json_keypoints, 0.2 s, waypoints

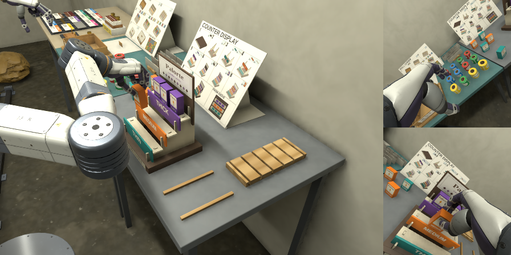R 534 -213 209, 33 -4 -94, 94 -11 33, 20, tips 15 28 124, 24 64 125, 6 63 125, -10 42 56, -22 42 51. L 482 395 272, 16 -7 -98, -91 37 -18, 76, tips 15 -1 125, 24 -92 125, 6 -92 125, -10 -40 66, -21 -39 59. Base. Camera 91 -929 664, 55 59 -59, 73 -68 0
{"right": {"points": [494.8, -208.1, 322.3, 515.3, -210.4, 202.4, 553.1, -214.7, 215.7], "thumb": [15.2, 28.3, 124.3], "index": [24.0, 63.9, 125.4], "middle": [6.3, 63.4, 125.4], "ring": [-10.0, 42.4, 56.1], "little": [-21.8, 41.6, 50.9]}, "left": {"points": [462.7, 403.4, 390.6, 438.3, 412.7, 263.9, 526.2, 377.5, 281.0], "thumb": [15.0, -1.2, 124.6], "index": [23.8, -92.4, 125.3], "middle": [6.0, -92.5, 124.9], "ring": [-10.1, -40.3, 65.9], "little": [-21.4, -39.3, 59.2]}, "base": [0.0, 0.0, 0.000]}

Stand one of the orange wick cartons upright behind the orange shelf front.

{"right": {"points": [494.9, -262.7, 331.4, 523.2, -265.7, 214.1, 547.3, -269.1, 222.8], "thumb": [15.9, 40.9, 121.0], "index": [23.4, 59.0, 124.2], "middle": [5.5, 57.2, 123.3], "ring": [-10.5, 41.9, 56.7], "little": [-21.4, 41.6, 50.8]}, "left": {"points": [463.0, 403.6, 391.1, 438.8, 412.8, 264.5, 526.4, 377.7, 281.5], "thumb": [15.1, -1.4, 123.8], "index": [23.8, -92.6, 125.3], "middle": [6.0, -92.6, 124.9], "ring": [-10.1, -40.2, 65.7], "little": [-21.2, -39.1, 58.9]}, "base": [0.0, -0.1, 0.000]}
